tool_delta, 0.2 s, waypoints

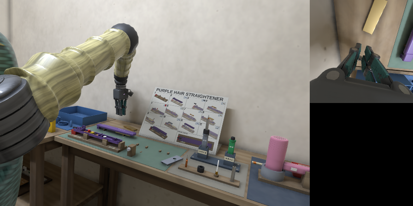R -184 286 1287, 6 100 7, -65 9 -75, 13. Base. Camera 368, 2 16 99, 99 -10 0

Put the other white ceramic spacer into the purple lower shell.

R528531487497497463496 B500500500
